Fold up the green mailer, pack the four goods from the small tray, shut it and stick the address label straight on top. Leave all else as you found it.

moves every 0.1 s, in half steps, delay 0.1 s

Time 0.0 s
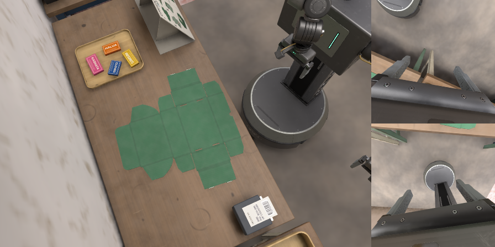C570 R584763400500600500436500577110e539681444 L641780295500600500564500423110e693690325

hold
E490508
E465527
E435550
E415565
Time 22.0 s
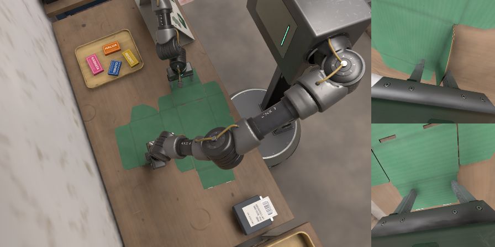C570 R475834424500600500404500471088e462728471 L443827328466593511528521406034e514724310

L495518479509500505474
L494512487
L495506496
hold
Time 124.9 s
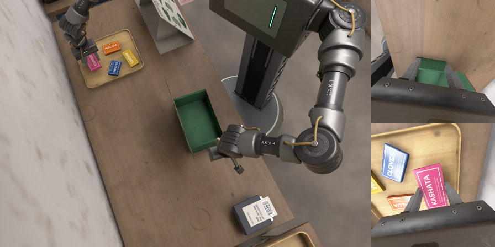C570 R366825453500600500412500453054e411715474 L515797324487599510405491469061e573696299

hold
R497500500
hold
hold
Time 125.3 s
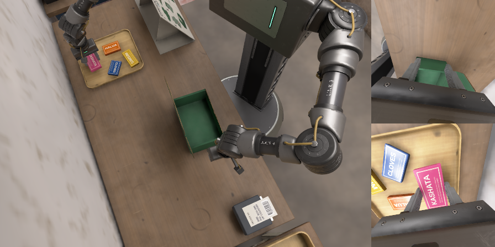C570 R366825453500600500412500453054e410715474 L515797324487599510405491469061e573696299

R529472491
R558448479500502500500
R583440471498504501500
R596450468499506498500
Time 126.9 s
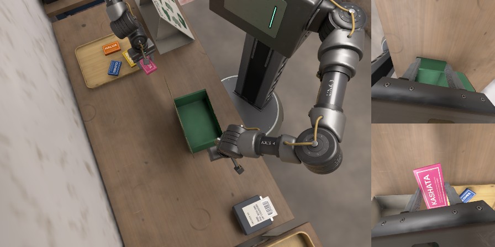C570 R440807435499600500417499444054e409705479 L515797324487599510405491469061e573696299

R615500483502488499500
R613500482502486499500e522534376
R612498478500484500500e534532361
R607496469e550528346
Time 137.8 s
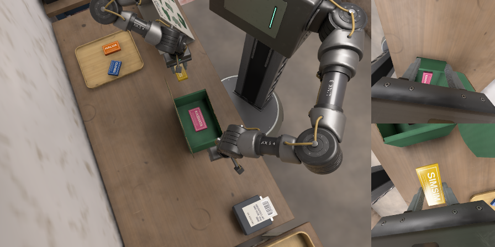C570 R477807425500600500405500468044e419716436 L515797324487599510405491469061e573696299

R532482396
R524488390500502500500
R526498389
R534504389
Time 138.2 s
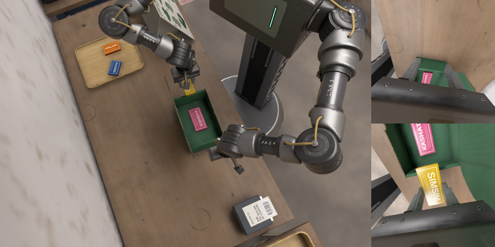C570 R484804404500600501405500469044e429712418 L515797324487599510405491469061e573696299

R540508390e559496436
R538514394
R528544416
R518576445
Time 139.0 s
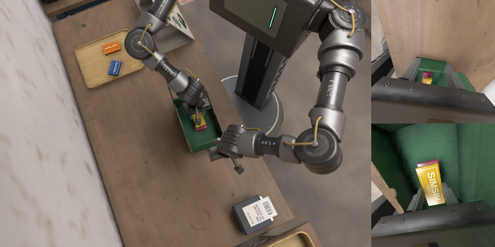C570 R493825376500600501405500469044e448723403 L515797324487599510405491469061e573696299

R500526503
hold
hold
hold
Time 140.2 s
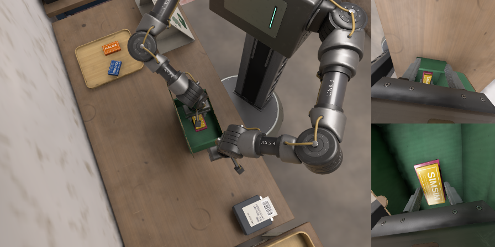C570 R493830377500600500405500469055e450727404 L515797324487599510405491469061e573696299

R500462500
R498460501
R498460501
R500460500
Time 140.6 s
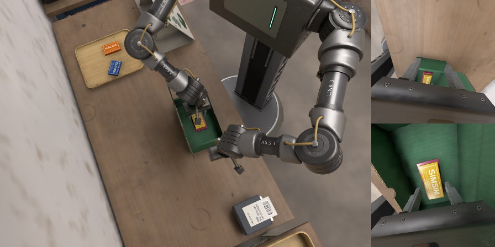C570 R493823377500600500405500469058e448723404 L515797324487599510405491469061e573696299

R500462500
R500462503e495470494
R498462507e493470495
R494464518500500500518e486470502
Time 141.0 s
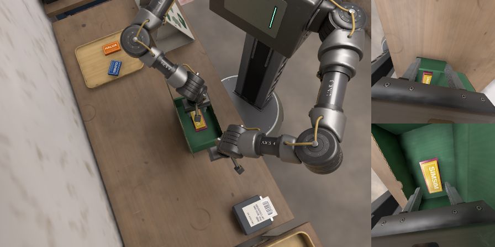C570 R493815377500600500405500469058e446718403 L515797324487599510405491469061e573696299

R483466548
R471468580
R464474602
R462482609
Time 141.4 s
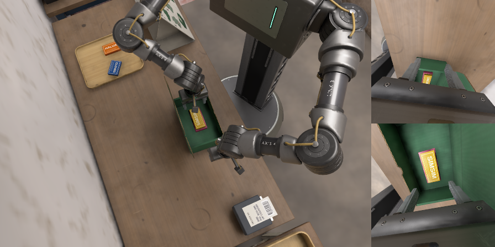C570 R490808386500600500405500469076e439713407 L515797324487599511405491469061e573696299

R466486611
R472490603501494502500
R484496574501470502500
R497504539500444500500e490500513
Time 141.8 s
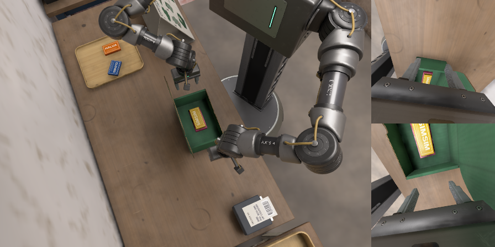C570 R483804407500600499405500468076e428712419 L515797324487599510405491469061e573696299

R505508522502430499500e500504503
R507510518501426502500
R506510519501426502500
R500508518500432500500
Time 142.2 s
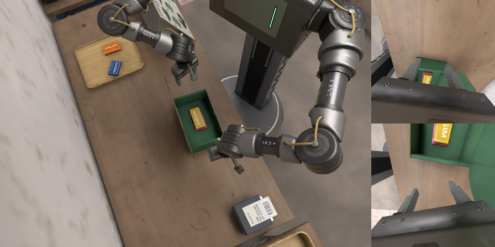C570 R483806414500600500428500431076e427714420 L515797324487599510405491469061e573696299

R479508528500464500500
R454510542500502500500
R426510552500538500500
R409508560500558500500
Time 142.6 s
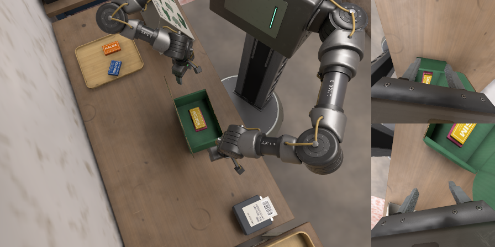C570 R479807420500600500449500414076e423716428 L515797324487599511405491469061e573696299

R400508562500568500500e440478651
R400508562500570500500e451472655
R400506559500572500500
R400506559500572500500
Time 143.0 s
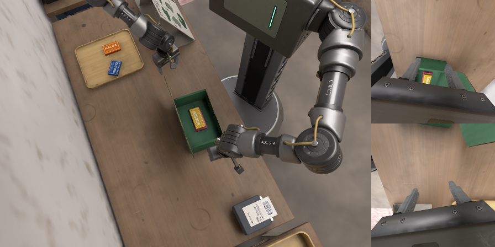C570 R460809432500600500417500444076e412712457 L515797324487599510405491469061e573696299

R399506560500570500500
R400508562500568500500
R399508560498570501500
R400508559498570501500e515478595
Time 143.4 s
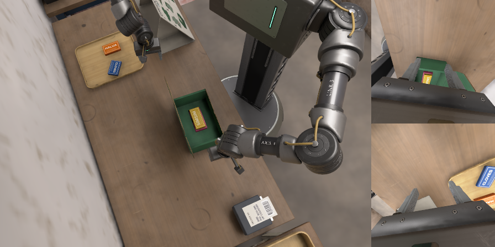C570 R440811444500600500400500491076e410707486 L515797324487599510405491469061e573696299

R402506560500570500500e517478578
R400506559500570500500e518484567
R399506560500570500500e517488557
R402506560500568500500
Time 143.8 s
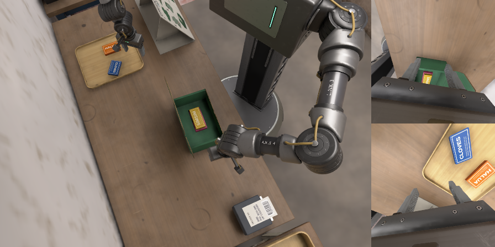C570 R419812456500600500408500540076e413703503 L515797324487599510405491469061e573696299

R400506559501568502500
R399508560501570502500
R400508559500570503500
R408506558500566500500
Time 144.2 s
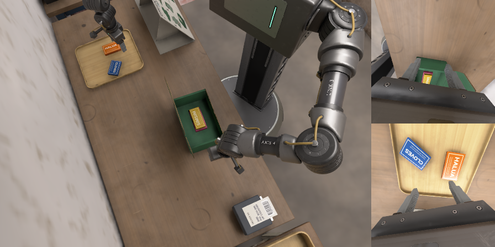C570 R399814468500600500437500578076e415702510 L515797324487599510405491469061e573696299

R441502535500542500500
R478500514
R497500500500502503500
hold
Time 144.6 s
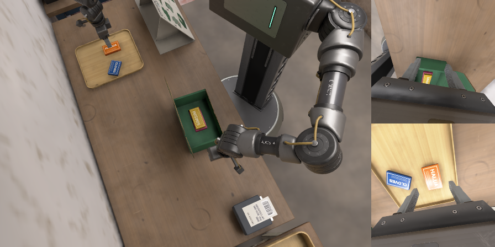C570 R386815476501600500465501594076e416703511 L515797324487599510405491469061e573696299

hold
R500534497500498500500
R500566497e489528462
R500578497
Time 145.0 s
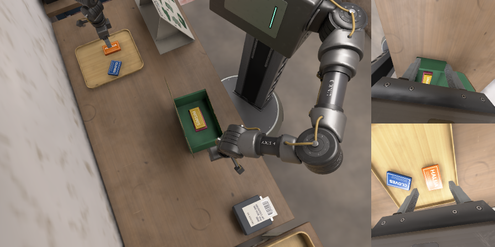C570 R386816476499600499465500594076e415704510 L515797324487599510405491469061e573696299

R497564497
R502550499500498500500
R503538500
R501522502
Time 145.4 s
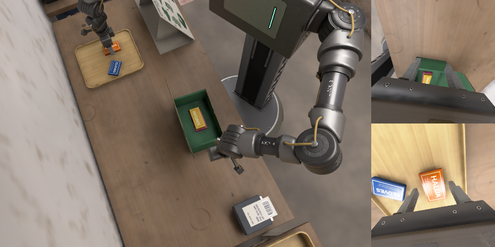C570 R386830475500600500464500593076e414712502 L515797324487599510405491469061e573696299

hold
hold
R502500499500500500475
hold
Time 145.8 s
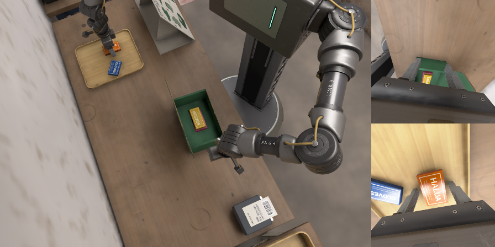C570 R386833475500600500464500593076e414714501 L515797324487599510405491469061e573696299

hold
hold
hold
hold
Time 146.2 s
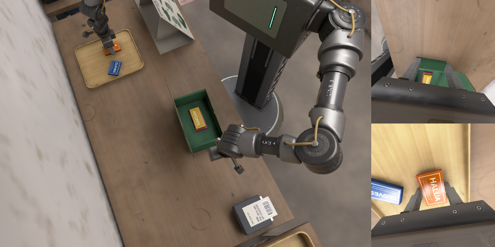C570 R386833475500600500464500593054e414714501 L515797324487599510405491469061e573696299

hold
R500500500500500500495
R500494500
R500466500
R500438500
R500448503
R501476502
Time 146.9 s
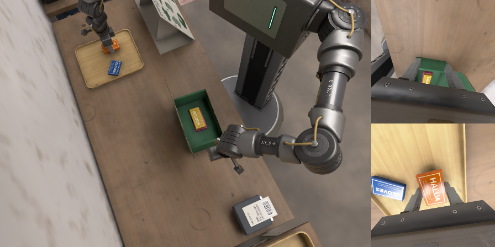C570 R386827475500600500464500593054e414710504 L514797324487599510405491469061e573696299

hold
hold
hold
hold
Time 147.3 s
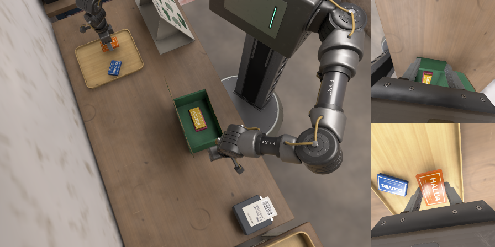C570 R386825475500600500464500593054e414708506 L515797324487599510405491469061e573696299

R528480484501482502500
R558464466501460502500
R583466450500444500500e501476510
R594478443500436500500e495486491
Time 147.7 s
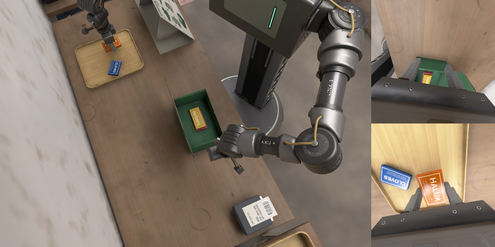C570 R391821472499600500452499588054e415706507 L515797324487599510405491469061e573696299

R598486440500432500500
R598486440502430499500
R600486441500432497500
R598486442499432498500
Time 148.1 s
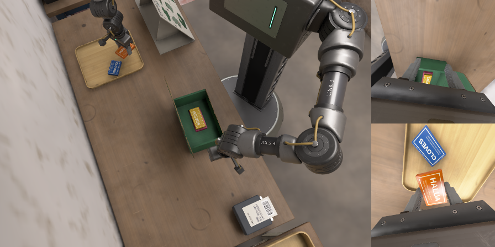C570 R411818461499600500417499556054e413705504 L515797324487599510405491469061e573696299

R600486441500432500500e485510436
R600486441500432500500e485512421
R601486440502432499500e486516407
R601488440502430499500e490520396
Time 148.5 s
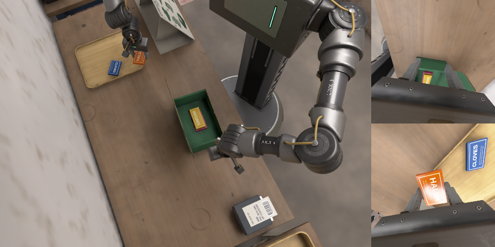C570 R431815449499600500401499512054e411707493 L515797324487599510405491469061e573696299

R598486440502432499500e495518380
R600486441500432500500e503518368
R598486442500432500500
R601486443502432499500
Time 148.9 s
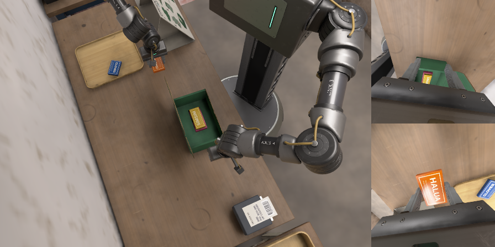C570 R451812437499600500407499464054e410711469 L515797324487599510405491469061e573696299

R601486440502432499500
R600486441500432500500
R598486440500432500500e567508351
R591484443500440500500e573502367
